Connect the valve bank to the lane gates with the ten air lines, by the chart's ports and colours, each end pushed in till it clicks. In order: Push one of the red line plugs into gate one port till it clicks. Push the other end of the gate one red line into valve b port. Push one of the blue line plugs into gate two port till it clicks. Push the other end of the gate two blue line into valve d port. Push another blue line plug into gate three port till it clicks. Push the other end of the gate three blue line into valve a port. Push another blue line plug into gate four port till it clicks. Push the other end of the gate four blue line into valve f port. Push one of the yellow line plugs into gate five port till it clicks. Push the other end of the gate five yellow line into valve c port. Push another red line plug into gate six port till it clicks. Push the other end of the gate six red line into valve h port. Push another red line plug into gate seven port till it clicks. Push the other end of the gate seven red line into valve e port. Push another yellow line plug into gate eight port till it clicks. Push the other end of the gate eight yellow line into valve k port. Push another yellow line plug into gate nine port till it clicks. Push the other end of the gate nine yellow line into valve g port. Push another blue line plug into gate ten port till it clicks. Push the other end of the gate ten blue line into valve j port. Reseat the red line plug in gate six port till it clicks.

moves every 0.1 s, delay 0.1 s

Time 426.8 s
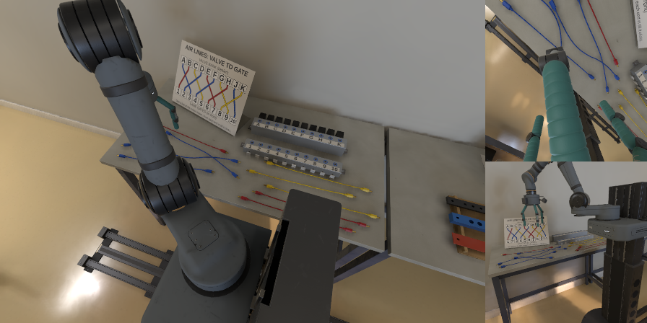C554 R428645387500600501533499595128e449543340

hold
R500503500
R500510500e500509500
R500518500e500518500
R500521500e500522499
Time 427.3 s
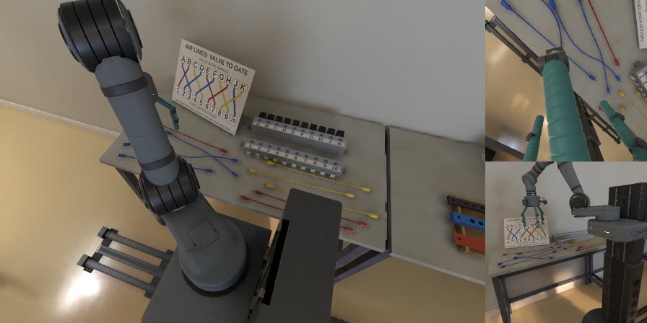C554 R428646387500600501532499595128e449543340

R500519500e500521499
R500513500e501516499
R500506500
R500501500
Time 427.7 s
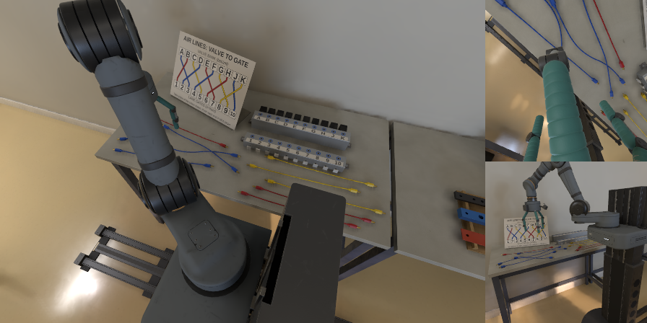C555 R428645387500600501533499595128e449543339

hold
hold
R501501500500501501460
R506501498498505505460
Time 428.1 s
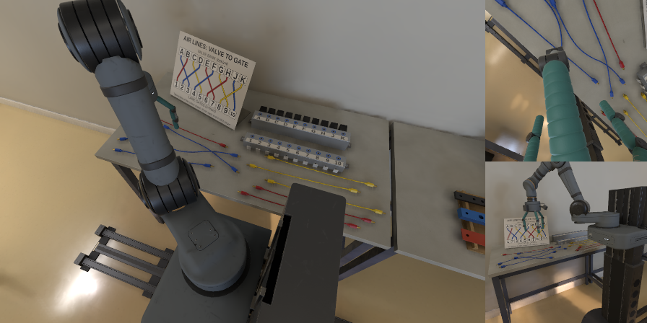C555 R428645387500600501533499594128e449543340

R511501496495510509460
R517502495494513511460
R521502494494513512460
R524503491494513511460
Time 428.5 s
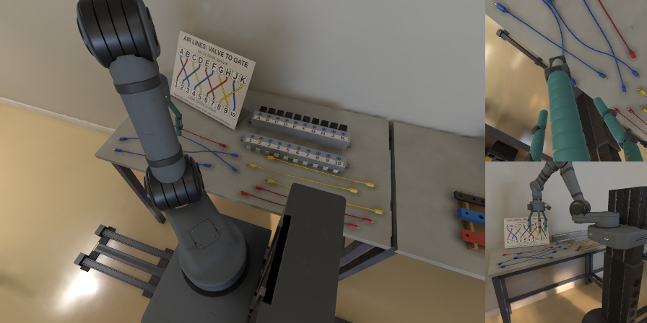C555 R435646384484599495548513587099e459542340

R527504489494513511460
R530505488495513511460
R534506488495513511460
R537507486494513511460
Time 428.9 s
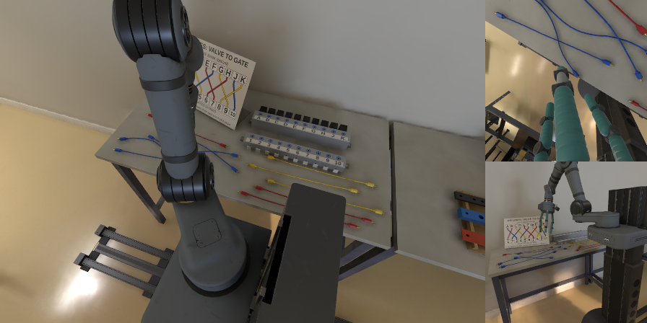C554 R448649379466594492561528574063e472541341

R539508485494513511467
R540509485494513511500
R541510484494512511500
R543511483494512511500
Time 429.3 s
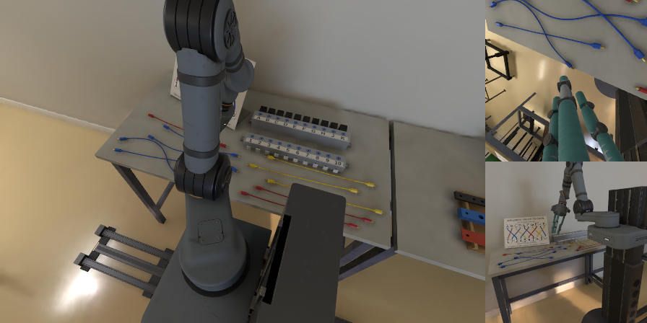C554 R465653372449585493568545558030e490542345

R544511483494513511500
R544512482494512510500
R543513482494512510500
R541514484494513510500
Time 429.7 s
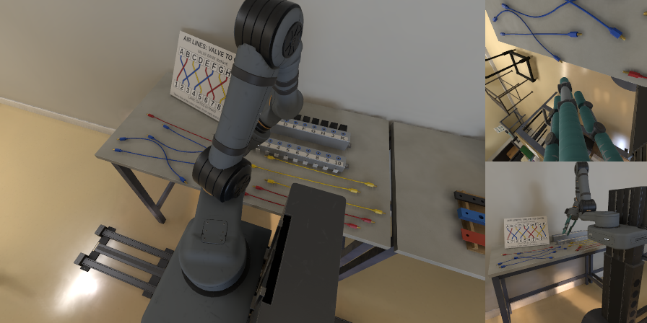C555 R484658364433575498568562540030e518549350

R541514484494513510500
R540515484494512510500
R537515484494512510500
R534516485494512510500
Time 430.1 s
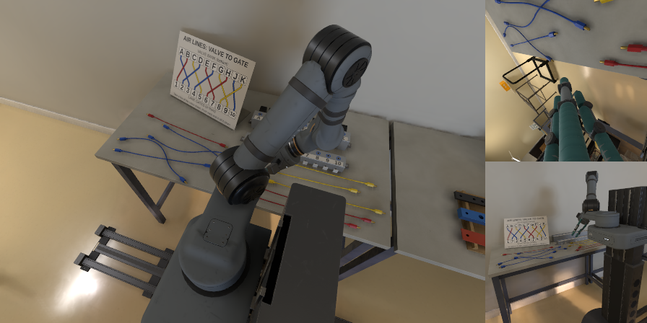C555 R502664357422562506562576521030e547562346

R532517487494513510500
R528517489494513510500e538537477
R525517490495513510500e529538474
R519517491495512510500e528538476
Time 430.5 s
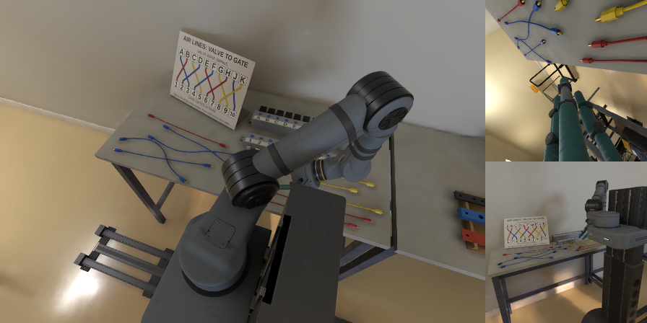C554 R515671351415549518550586503030e566578335

R516518493494512510500e523536478
R512522496494511509500
R505523498496509507500
R501514499498506504500
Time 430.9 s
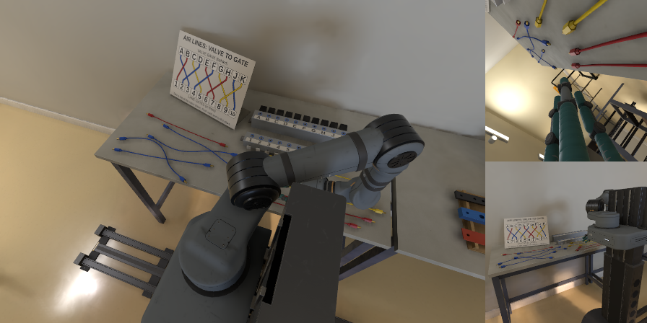C554 R520680349412538529536593489030e576595327

Re495505497
hold
hold
R488507504499499498500
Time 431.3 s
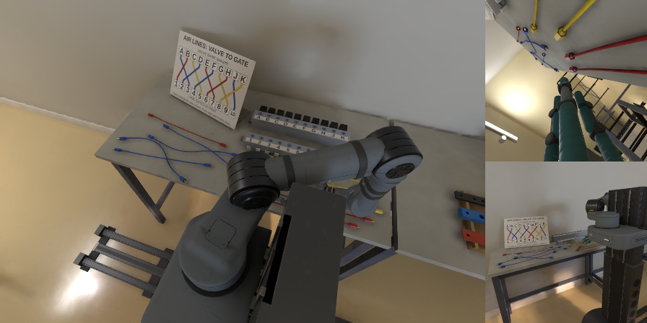C555 R520681349412537530535593488030e576596326

R476513507
R470516508499500498500
R472517507
R479517506
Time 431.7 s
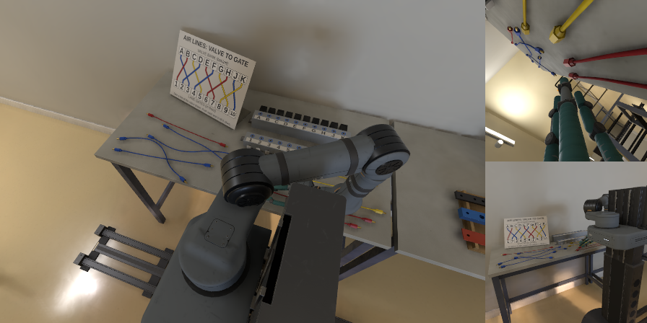C555 R508688352413539530537592487030e572601330

R486515504500499499497
R494512502
R499508500
R500504500
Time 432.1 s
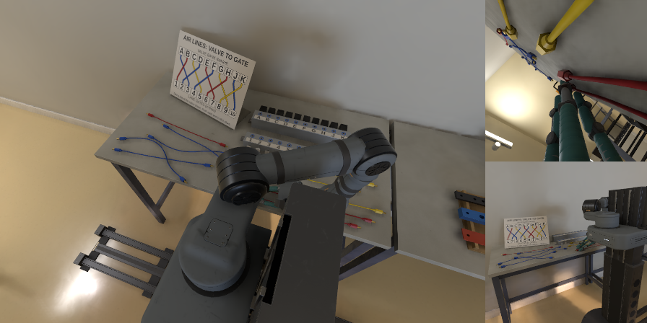C554 R504693354413539529537592487026e571605333

R500505500500500499495
hold
hold
R500504499
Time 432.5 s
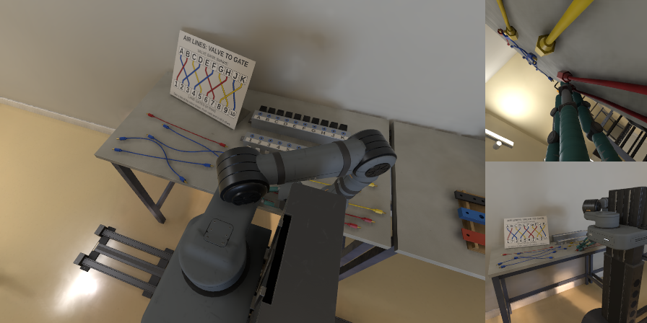C554 R504693354413539530537592488022e571606333

R500504499499500499478
hold
hold
hold
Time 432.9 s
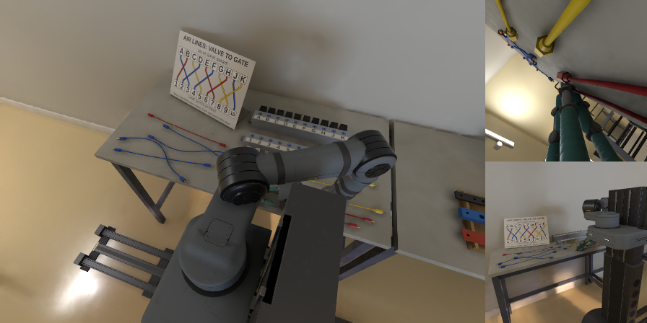C554 R505693354413539530537592487018e571606332

hold
Re489499501
Re489499501
Re490499501
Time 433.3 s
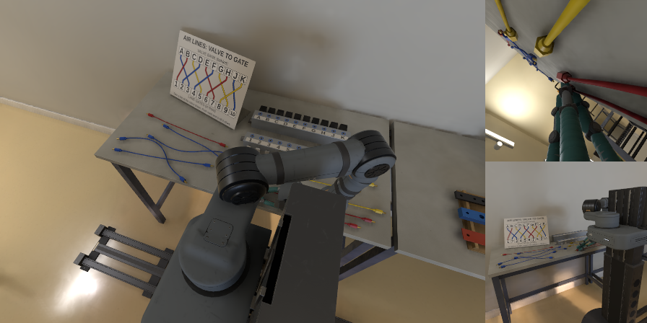C554 R505693354413539530537592487018e570606332

Re491499501
Re491499501
Re491499501
Re491499501
Re491499501
Re491499501
Re491499501
Re491499501
Re491499501
Re491499501
Re491499501
Re491499501
Re491499501
Re491499501
Re491499501
Re491499501
Re491499501
Re491499501
Re491499501
Re491499501
Re491499501
Re491499501
Re491499501
Re491499501
Re491499501
Re491499501
Re491499501
Re491499501
Re491499501
Re491499501
Re491499501
Re491499501
Re491499501
Re491499501
Re491499501
Re491499501
Re491499501
Re491499501
Re491499501
Re491499501
Re491499501
Re491499501
R500500499
R500494499e491491500
R500486499
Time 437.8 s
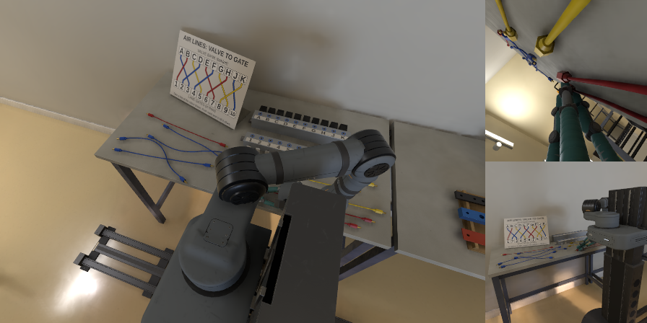C555 R504692353413540530538592487018e568604332

R499478500
R500480500
hold
R500498500
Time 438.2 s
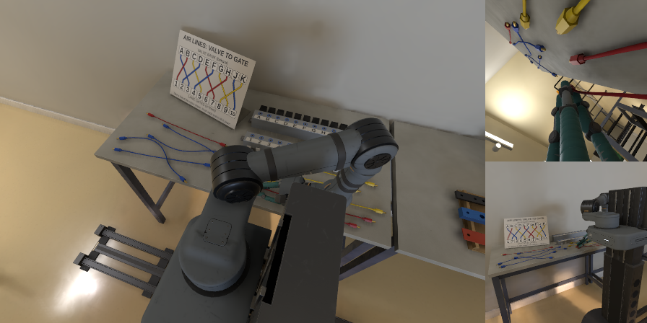C554 R504685353413540529538591487018e566597332

R500500500
hold
hold
R493485508500499496500
R484471516500497491500
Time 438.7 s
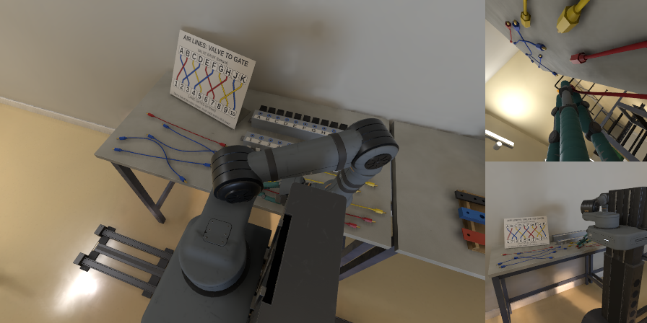C554 R503682355414542529540591487018e564593333

R475472523499496487500
R471479527499496486500
R470484529499495484500
R470487529500495484500
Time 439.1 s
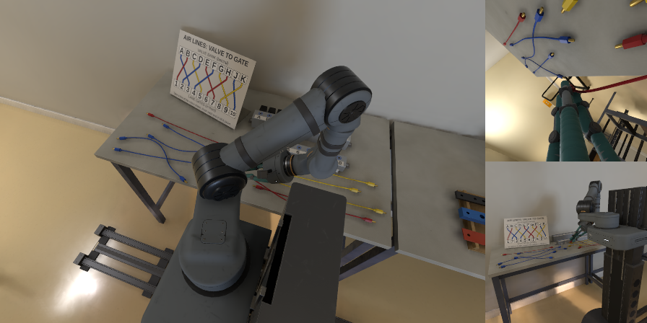C555 R492672366424562522561579489018e538569346

R467488528500496484500
R466489527500496483500
R464491526500496483500
R462493524500496484500e428476502
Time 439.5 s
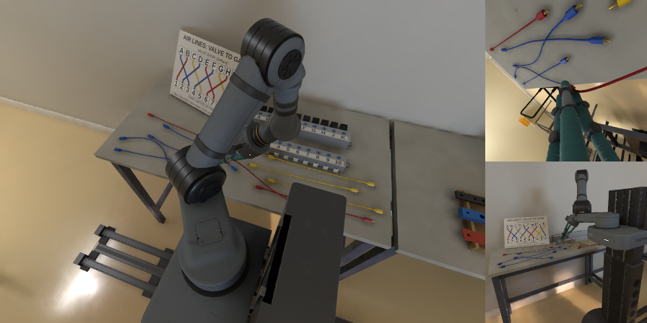C554 R477667378442579517580560493018e505554352

R460495521499496483500e432479500
R461497518499495483500e436484496
R467498521499495483500
R477499525500496483500
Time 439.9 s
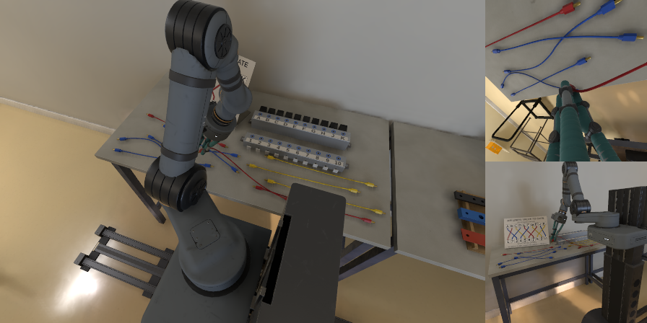C554 R461667388463592512593537499018e477549351

R499499527500496483500
R522498527500496483500
R535498524499496483500
R538498520499496483500
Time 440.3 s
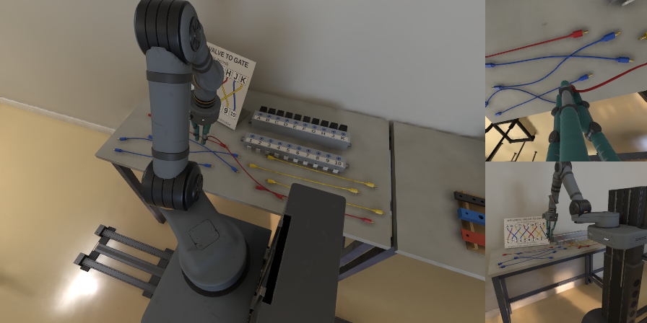C555 R466666399487599509599512505018e469549354

R538499518500496482500
R538500517500496482500
R538500517499496482500
R540501517499496482500
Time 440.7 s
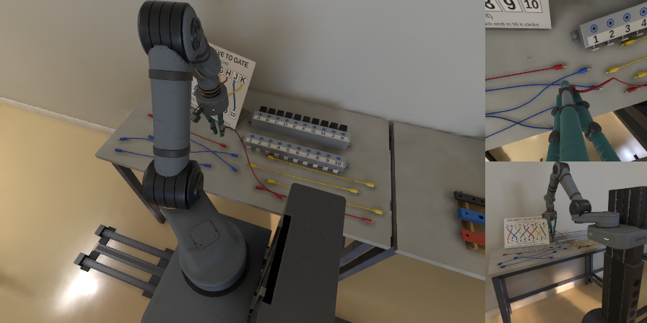C554 R483665408512599508598487512018e468552359

R540503517499496481500
R539506516499496482500
R539512516500497486500
R537518514500498492500
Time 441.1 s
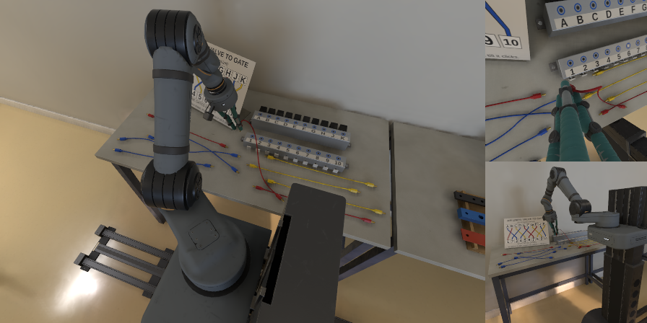C554 R500668416535593509592464518018e469559367

R525521508500500496500
R512521503
R503513499
R500504498
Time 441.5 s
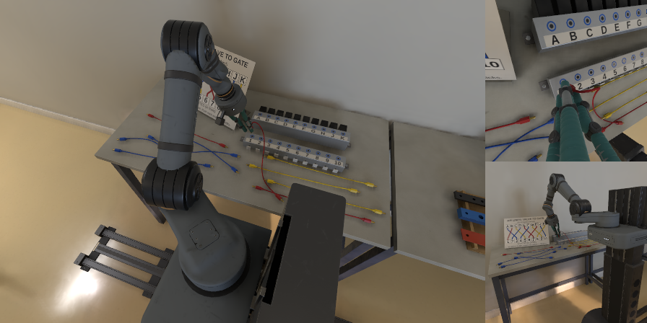C555 R506676418538592509590461518018e471566372

hold
hold
hold
hold
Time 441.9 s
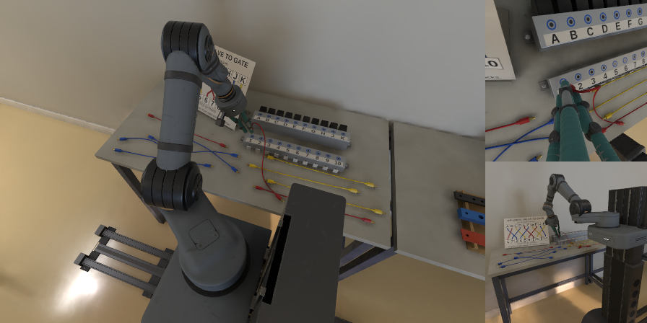C555 R506676418538592509590461518018e471566372

hold
hold
R503506502499500500500
R504510503
R503510502499500500500
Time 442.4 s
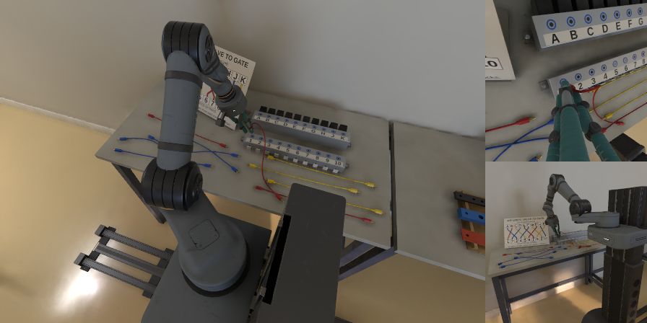C554 R507677419538592508590461518018e472567374

R501507501
R500506500
R500506500
R500506500
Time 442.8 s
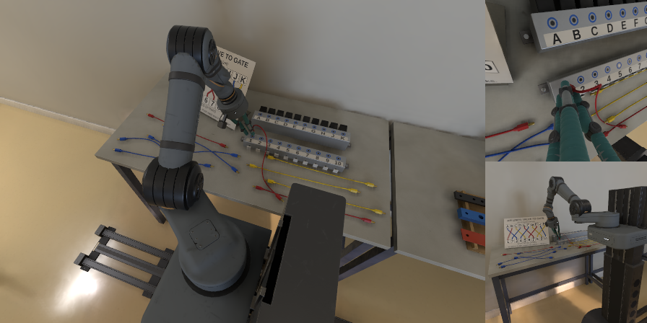C554 R508681419538592507590461519018e473570375

R500507500
hold
hold
hold
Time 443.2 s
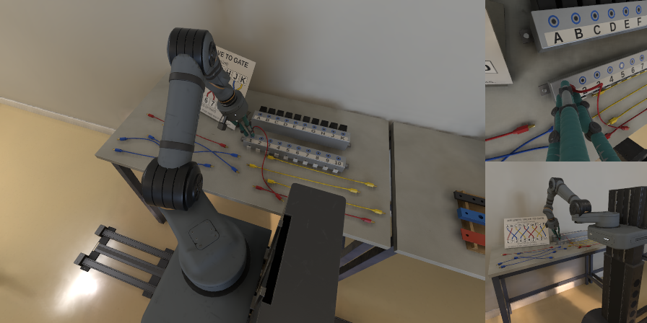C554 R508682419539592507590461519018e472570376

R501501499498500508510
R501500500497500515504
R505500501496500518500
R507499501497500518500
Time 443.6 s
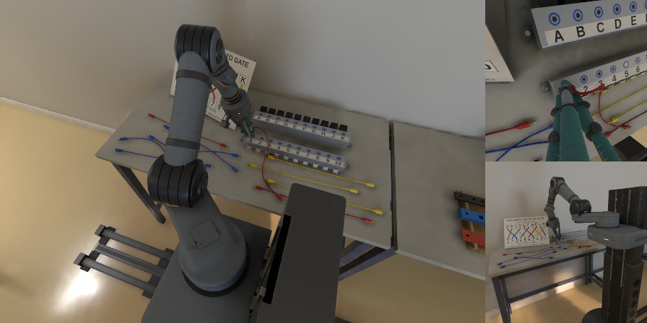C555 R508682419526596504594474519022e482568377

R506500501497500519500
R505500502497500518500
R503500502498499512500
hold
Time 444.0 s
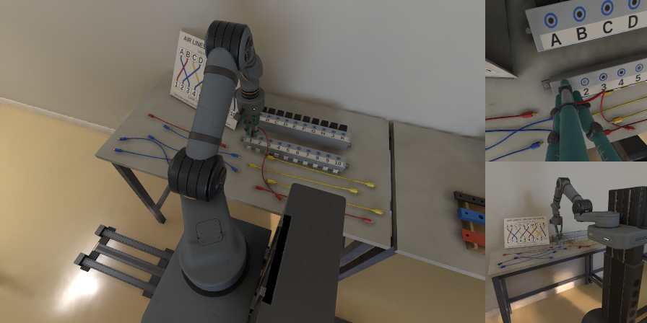C555 R511682419502600499598498520022e496569379

hold
R499500500501500500478
hold
hold
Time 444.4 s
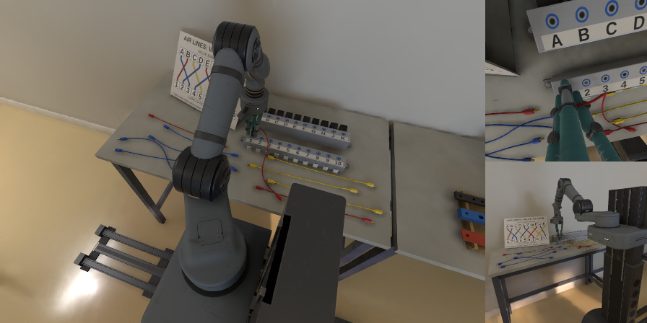C554 R511682420500600500598500521019e497569379

hold
hold
hold
hold
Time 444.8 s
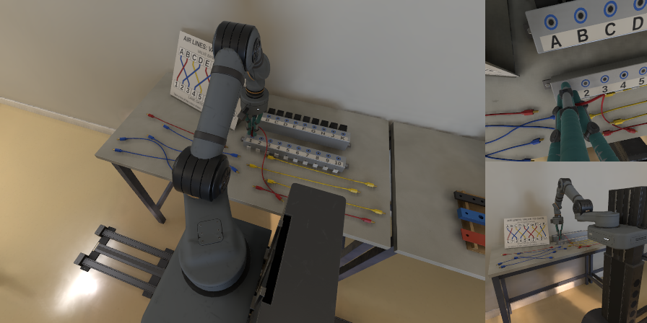C554 R511682420500600500598500521012e497569379

R499503500
R499507500
R500510500
R500513500
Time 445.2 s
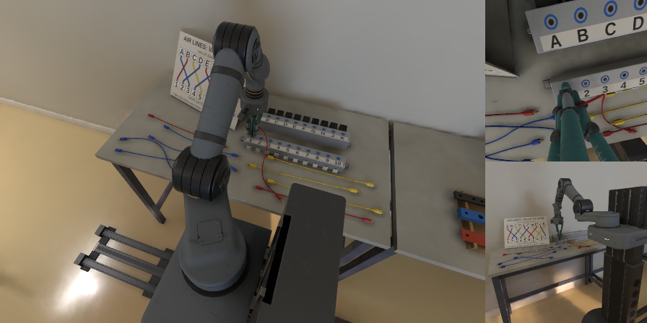C554 R511683420500600501598500521012e497570380

R499514500
R499511500
R499511500
hold
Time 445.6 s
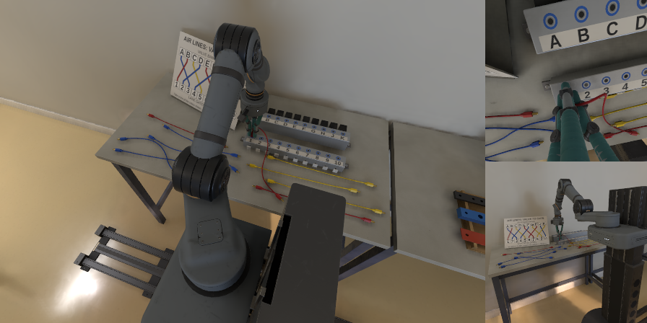C554 R511684420500600501598499521012e497570380

R499506500
R499501500
R499499500
R499498500
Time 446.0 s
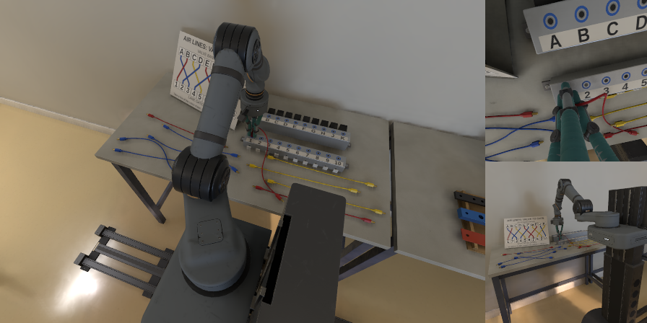C555 R511684419500600500598500521012e497570379

hold
hold
R499498500500501500515
hold
hold
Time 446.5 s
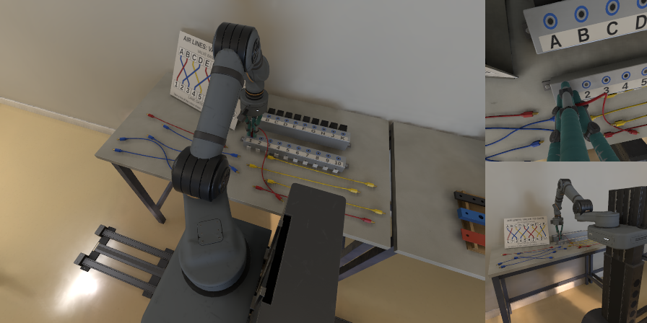C554 R511683420500600500598499520020e496570379

hold
hold
hold
R500490499500500500503
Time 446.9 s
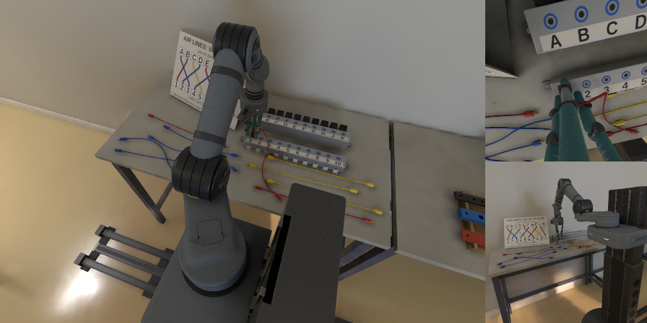C555 R511683419500600500598500520027e496570379

R499473498
R499458496
R499450494499499501500
R499456492496496502500
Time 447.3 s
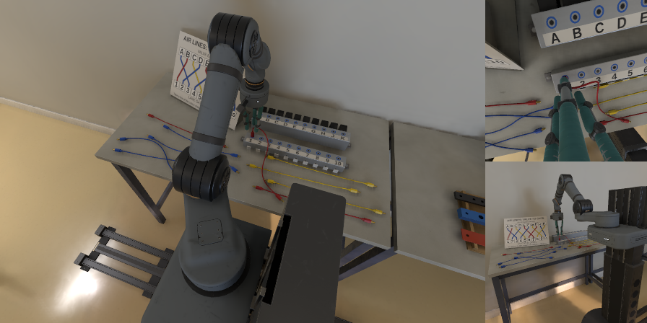C554 R511667418500600500598500521030e495560372

R500472491492491503500
R502485491489487503500
R503492490488485504500
R502495488488485504500
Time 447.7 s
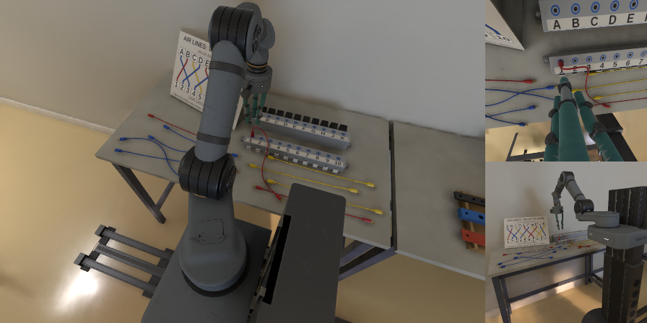C555 R511658413497599486593508537030e497560373

R502497487489485504500
R502498486489485504500
R503500485489485504500
R503501485488485504500
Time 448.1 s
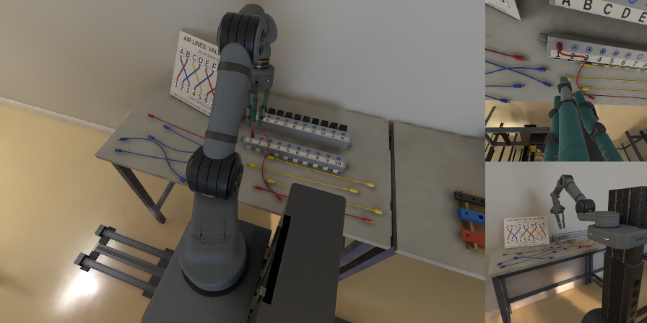C555 R512657407496595469581521555030e500565378

R503502484488485504500
R503503483489485504500
R504504482489486504500
R504505481489486503500
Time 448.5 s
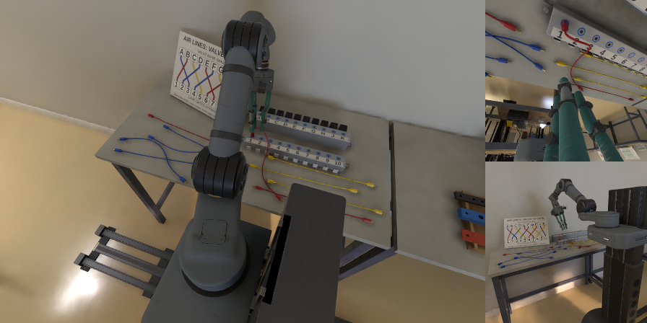C554 R514658400500588453565536567030e501571382

R504506481489485503500
R503507481489485504500
R503508481489485504500
R504509481489486503500
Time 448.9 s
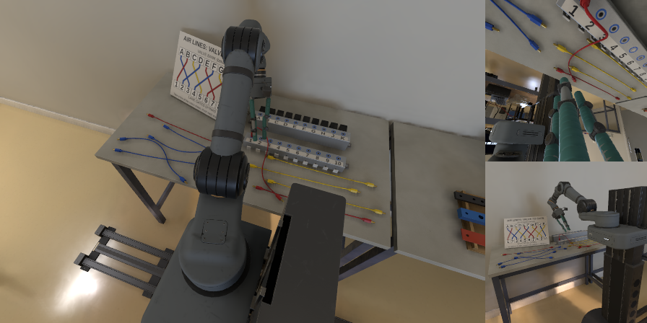C554 R515661392507580440547551573030e500575385

R504509481489486503500
R504510481489485503500
R504511482489485504500
R504512482489485504500
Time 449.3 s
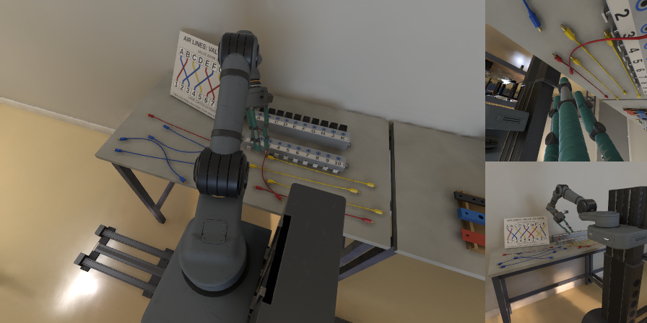C554 R517665383518569430527565571030e497580388

R505512482489485503500
R504513483489485503500
R504513483489486503500
R504514484489486504500
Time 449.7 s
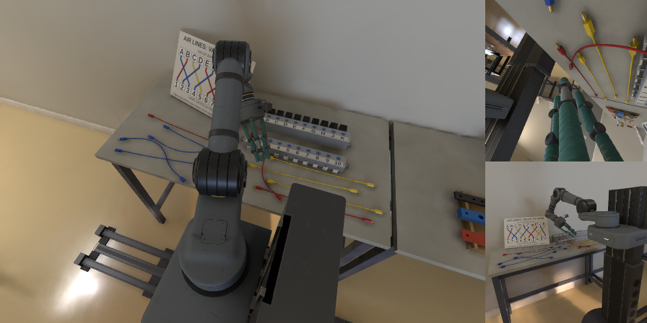C555 R519671376531558424508578563030e493586391

R504514485490485504500
R504515486490485504500
R504514488489485504500
R504515489489485503500
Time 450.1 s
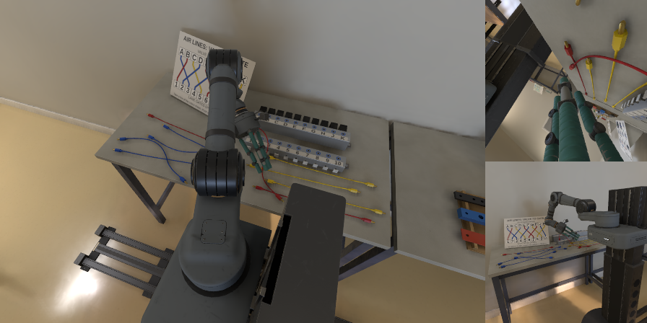C554 R521678369546547424490587548030e487594394

R504515490490485503500
R504517490491486504500
R504521490491488504500
R504518492494492502500
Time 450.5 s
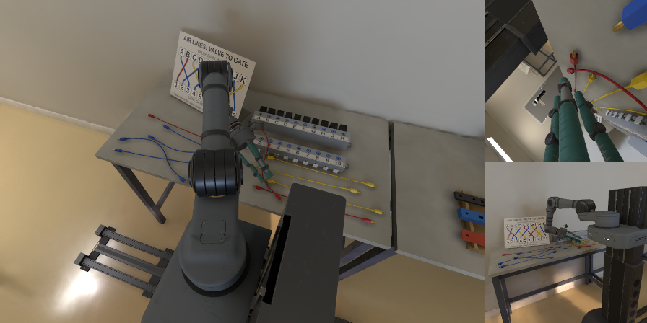C554 R523686365559538429477592531030e480604395

R502509497498496501500
hold
hold
R512502488501501501504
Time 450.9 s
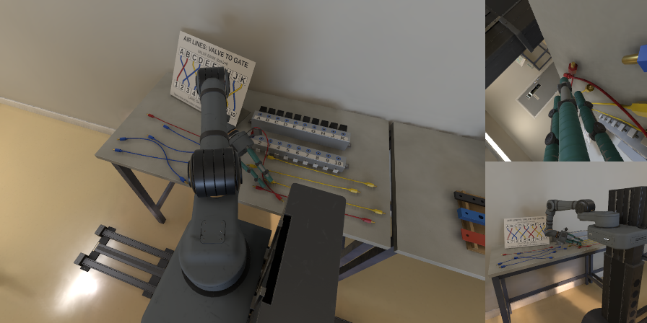C554 R523688364561537430475593528030e479606395

R524505476502501501500
R524508476
R516510482
R507510491
